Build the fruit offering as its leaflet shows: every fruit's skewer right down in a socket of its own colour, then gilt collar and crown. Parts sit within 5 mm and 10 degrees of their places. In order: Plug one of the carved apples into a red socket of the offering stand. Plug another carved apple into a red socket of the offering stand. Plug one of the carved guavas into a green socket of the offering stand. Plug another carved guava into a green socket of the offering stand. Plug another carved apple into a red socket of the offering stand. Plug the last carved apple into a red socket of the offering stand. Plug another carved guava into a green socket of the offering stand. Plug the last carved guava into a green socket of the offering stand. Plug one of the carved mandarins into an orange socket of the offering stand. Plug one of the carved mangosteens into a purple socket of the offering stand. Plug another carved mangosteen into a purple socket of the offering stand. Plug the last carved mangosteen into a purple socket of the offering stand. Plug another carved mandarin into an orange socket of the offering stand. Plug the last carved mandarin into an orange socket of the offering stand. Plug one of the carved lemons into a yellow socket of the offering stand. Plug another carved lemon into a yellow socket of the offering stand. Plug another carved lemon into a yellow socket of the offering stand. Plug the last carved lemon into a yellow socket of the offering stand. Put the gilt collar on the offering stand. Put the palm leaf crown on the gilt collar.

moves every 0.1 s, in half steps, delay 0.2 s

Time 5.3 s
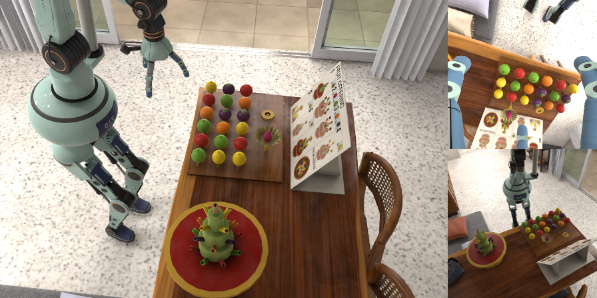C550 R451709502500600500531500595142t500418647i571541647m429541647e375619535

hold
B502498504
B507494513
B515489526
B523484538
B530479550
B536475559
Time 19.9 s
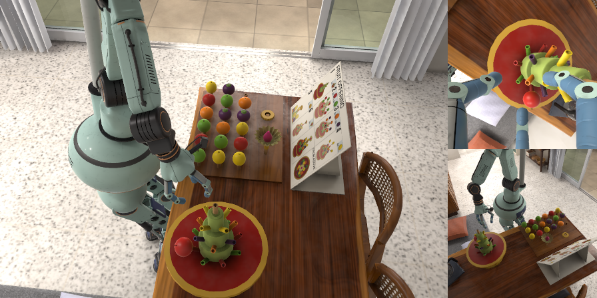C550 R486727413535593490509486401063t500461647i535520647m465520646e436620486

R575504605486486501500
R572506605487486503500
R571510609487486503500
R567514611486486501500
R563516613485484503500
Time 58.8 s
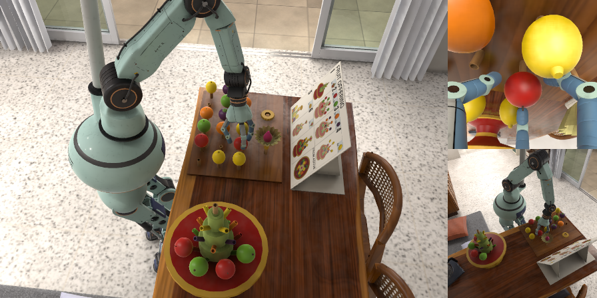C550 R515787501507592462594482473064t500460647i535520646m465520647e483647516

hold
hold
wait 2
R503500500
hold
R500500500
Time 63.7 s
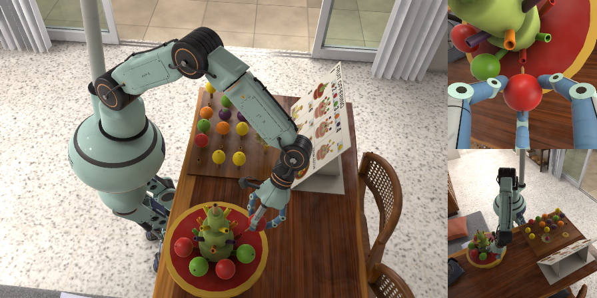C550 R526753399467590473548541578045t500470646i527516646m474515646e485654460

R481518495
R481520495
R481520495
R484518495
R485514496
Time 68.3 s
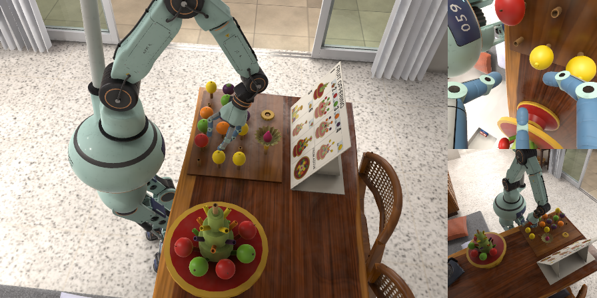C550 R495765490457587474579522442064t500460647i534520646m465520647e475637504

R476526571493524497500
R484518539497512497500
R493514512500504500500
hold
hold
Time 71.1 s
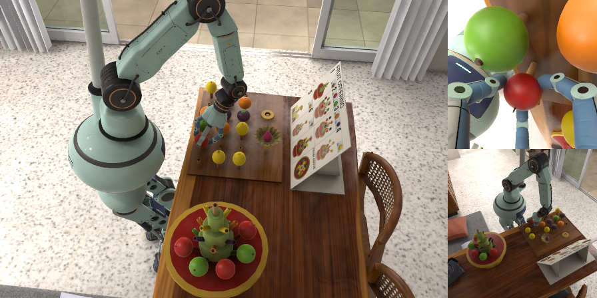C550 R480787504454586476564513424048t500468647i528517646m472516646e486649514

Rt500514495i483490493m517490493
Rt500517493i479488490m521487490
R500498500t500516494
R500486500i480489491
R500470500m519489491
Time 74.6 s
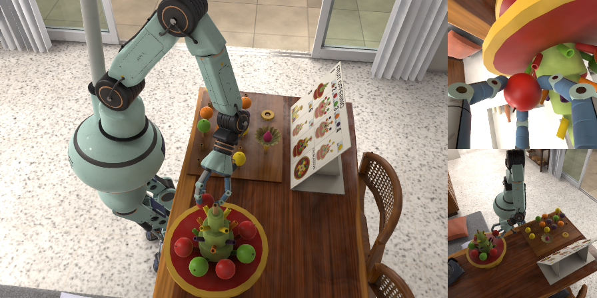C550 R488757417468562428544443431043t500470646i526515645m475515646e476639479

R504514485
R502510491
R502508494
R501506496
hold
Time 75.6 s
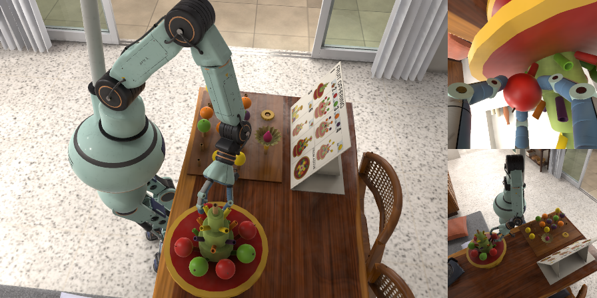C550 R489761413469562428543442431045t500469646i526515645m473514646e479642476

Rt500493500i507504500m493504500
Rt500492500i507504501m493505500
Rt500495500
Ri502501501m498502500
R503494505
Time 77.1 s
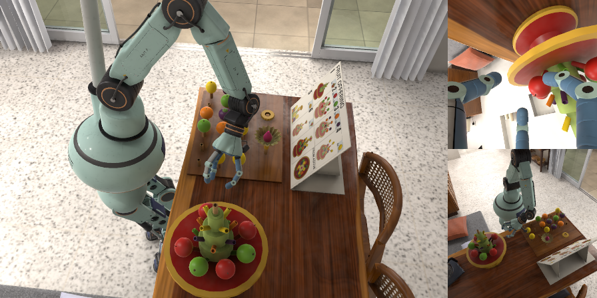C550 R496758444467571438529445422063t500460646i534520647m466520646e475637492

R514516622517526485500
R513516621516526487500
R511516623517526488500
R510516624517526488500
R510516621516528490500
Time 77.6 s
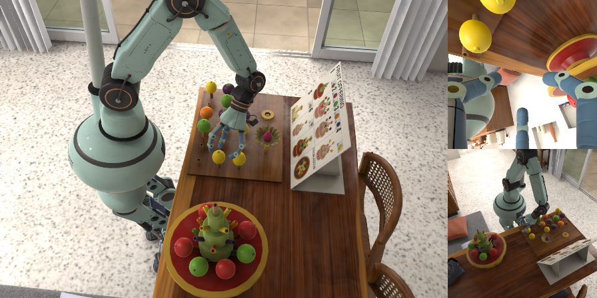C550 R499762478464582456503454411063t500460646i534520647m466520646e475637502

R511516623516528493500
R513518621516528493500
R514518622515528494500
R515518621517528495500
R517518622515528497500
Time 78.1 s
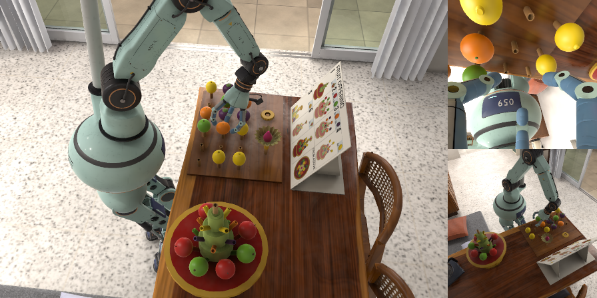C550 R502766512463590476478466409063t500460646i534520647m466520646e476640512

R518518620515528497500
R521520620514526499500
R522520619514526499500
R519518603511520499500
R514516581508514499500
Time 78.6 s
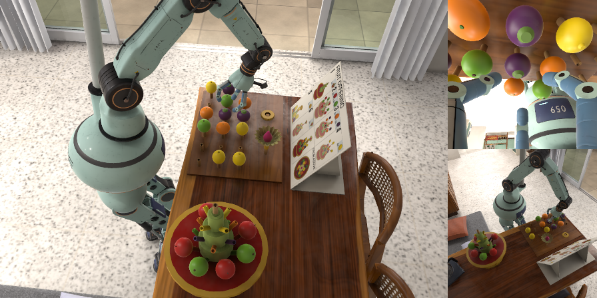C550 R507771545461592496456477413063t500460646i534520647m466520646e481647522

R507516552506510499500
R502514523
R501508506
R500504500
hold
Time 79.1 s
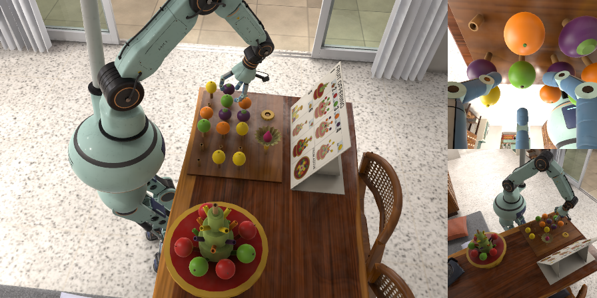C550 R508775557461592502449480416063t500460646i534520647m466520646e483652527

hold
hold
R493514499
R487530500
R483542502
R482544503
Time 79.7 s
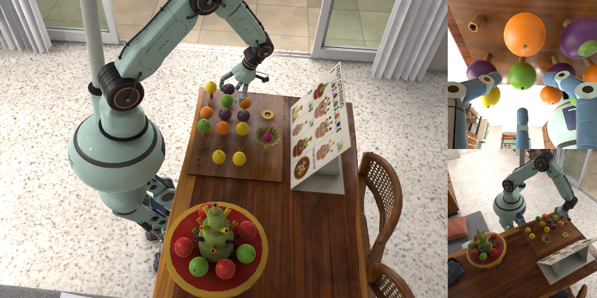C550 R507777557461592502449480416063t500460646i534520647m466520646e484653528

R483538502
R487526500
R493514499
hold
hold
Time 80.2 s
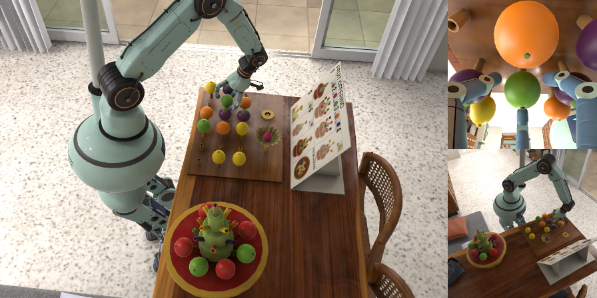C550 R503786557461592502449480416063t500460646i534520647m466520646e486657530

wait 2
Rt500505500i495497500m504497500
Rt500511500i490494500m510494500
Rt500511500
Rt500504499i495497498m505497499
Rt500509497i487493495m512493496
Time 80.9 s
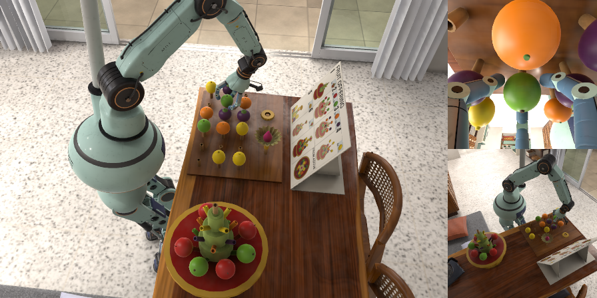C550 R503787557461592502449480416047t500469646i527516647m472516646e486657530

Rt500515494i480488490m520489491
R500498500t500517494i479488491m521489491
R502484501m520489491
R500466500
R500442497
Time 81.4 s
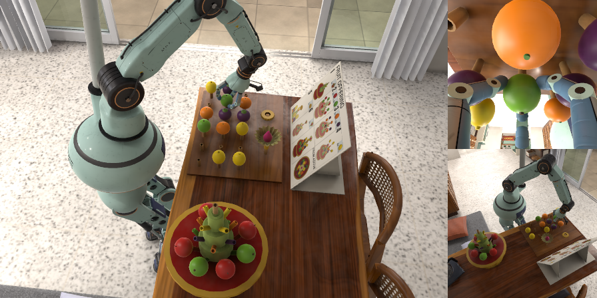C550 R503785558461592502449480416043t500470646i525515645m474515645e485656530

R500422490500502500500
R499418463498506496500
R499422432495512491500
R497432405493520487500
R497440389493524484500
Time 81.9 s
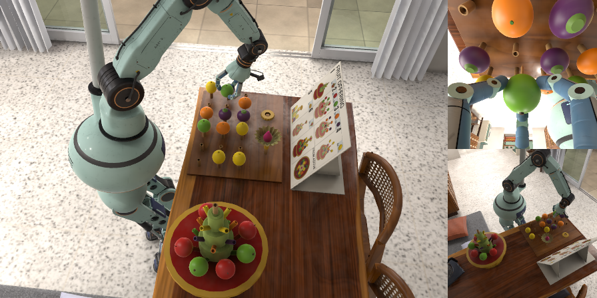C550 R503766550465594503444482419043t500470646i525515645m474515645e475642521

R495450383491526482500
R495454383490530481500
R495456380492530481500
R492460380494530479500
R491462377494530479500
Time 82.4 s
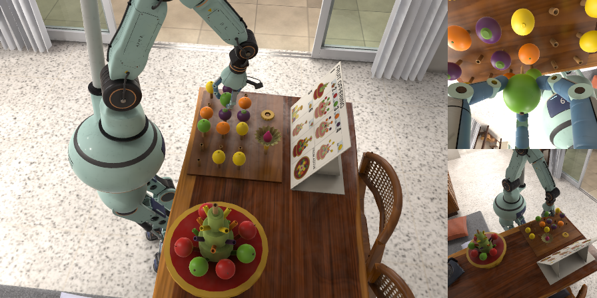C550 R503752519482598504423489437043t500470646i525515645m474515645e456627504

R490462379495530481500
R489462377497530482500
R489464377497530482500
R486466378498530480500
R483468375501530480500
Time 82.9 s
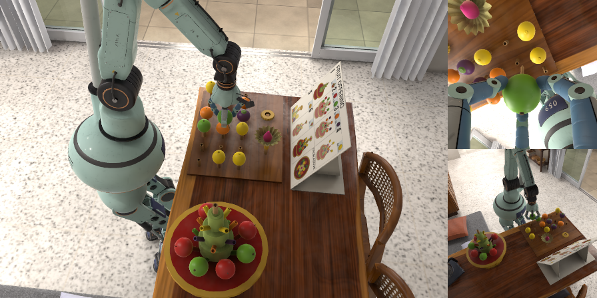C550 R501742486502600505408504462043t500470646i525515645m474515645e437620497

R480472376501532480500
R477474376502534478500
R473478378505534478500
R467482375506536477500
R460490375510540475500
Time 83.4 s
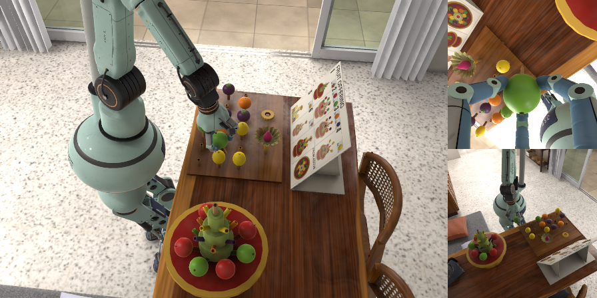C550 R496734453524597506403524492043t500470646i525515645m474515645e432619497

R455500378514540473500i481488492m519488491
R447512385515542471500
R440524392520544470500
R436536407522542469500
R436546420525540469500
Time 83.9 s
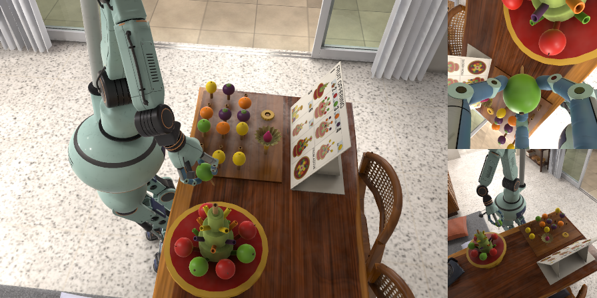C550 R484735422550586506417546533043t500470646i525514646m474514645e437621480

R436558433527538470500
R436566446526534475500
R452558464519524482500
R474544479512514489500
R490526490
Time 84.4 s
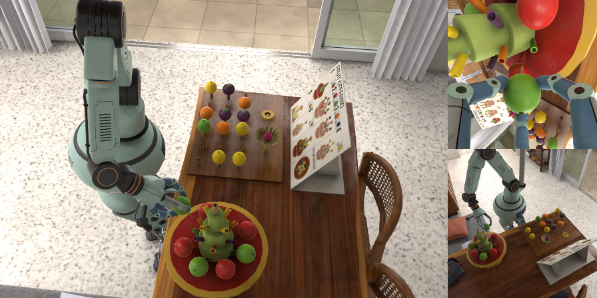C550 R469749405571570506445551567043t500470646i525514646m474514645e431632448

R501512496
R504504498
R503502500
hold
hold
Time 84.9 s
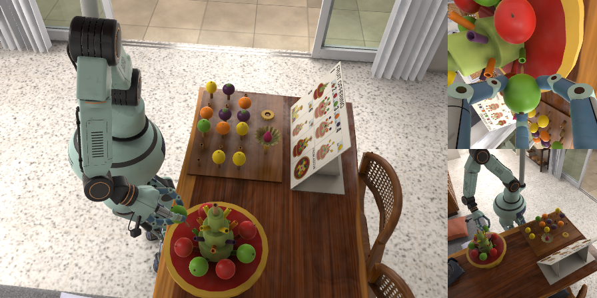C550 R468753404573568505448550569043t500470646i525514646m474514645e430634443

R505508497503498497500
R513518493505496497500
R516522490
R518520491
R518518491
R516518490
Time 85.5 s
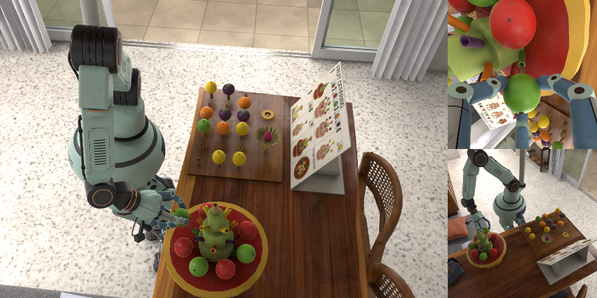C550 R471757402574567508447549569043t500470646i525514646m474514645e432638438

R512514492
R509510495
R507508498
R504506498
hold
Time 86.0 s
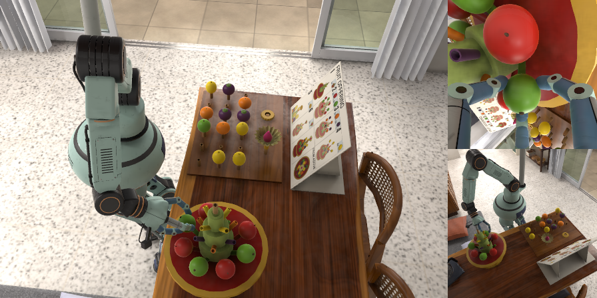C550 R475761400573567508447549569043t500470646i525514646m474514645e434641435

hold
Rt500508497i491494496m510494496
Rt500501500i499500500m501500500
Rt500498500i502501500m498501500
Rt500496500i503502500m497502500
Rt500493500i507504500m495503500
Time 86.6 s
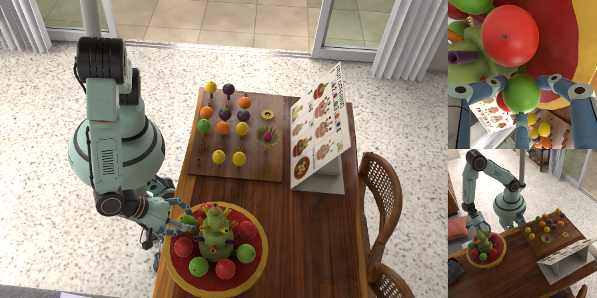C550 R475761400574567508447550569046t500469646i526515646m472515646e434641434

Rt500493500i507504500m494504500
Rt500496501m496503501
hold
R493494499
R483484499
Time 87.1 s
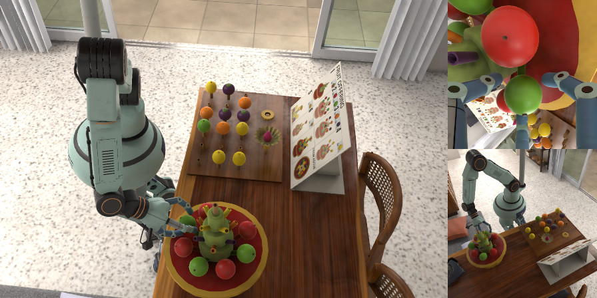C550 R475761400574567508447549569062t500461647i533519646m466519646e434641434

R473470501498498499500i500500501
R467458506499496502500
R479448526492492509500
R506438556485482519500
R534438576479472526500
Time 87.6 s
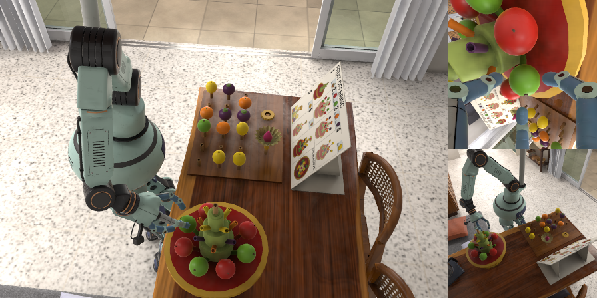C550 R469752402572569508444550566062t500461647i534520647m466519647e430635443

R548446583475464531500
R554458583475460534500
R557470579478458534500
R554486580482456535500
R552500586485454534500
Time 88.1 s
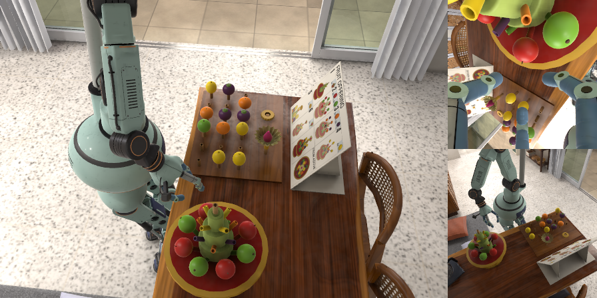C550 R480740424546588509415541532062t500461647i533520647m466519647e437622477

R547512592488454534500
R540524600491454534500
R531534608495454532500
R522542616499456530500
R514544619501460527500
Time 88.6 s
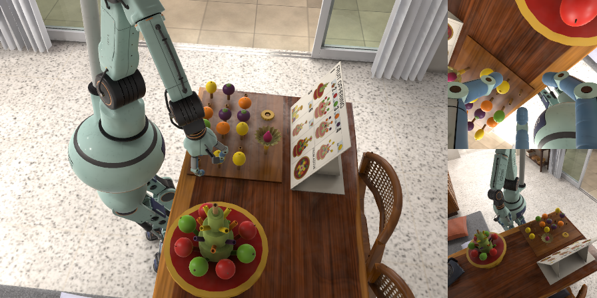C550 R490744450511599511402512487062t500461647i533520647m466519647e441621489

R509546623504462524500
R504546622507466523500
R501546622508468525500
R499546622510470523500
R494546621510472519500
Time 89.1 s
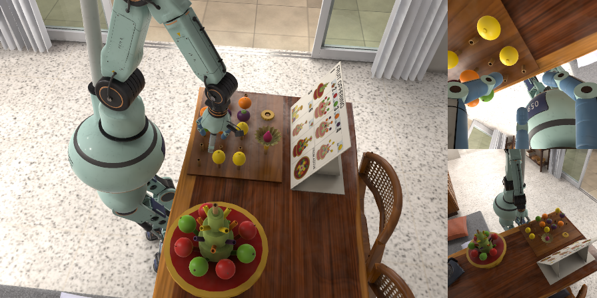C550 R491756483483598511412490454062t500461647i533520647m466519647e453625492

R491548622512474517500
R490548618512478517500
R488548604510484513500
R485546578508490509500
R485538547506496505500
